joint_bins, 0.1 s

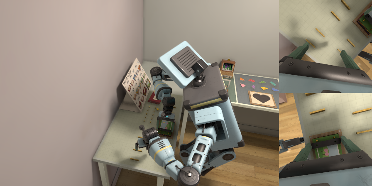R joints 108 20 -101 134 -120 67 36, 289 31 51, 5 39 -92, 99 -13 0, 98. L joints 93 74 -68 131 -92 73 -12, 407 259 113, 14 -32 -94, -92 -38 -1, 106. Torso joints 401. Base. Camera 333 1130 1222, 10 -78 -61, -99 -13 0

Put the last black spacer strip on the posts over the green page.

128 128 128 128 127 128 128 222 128 128 128 128 128 128 128 247 128 128 128 128
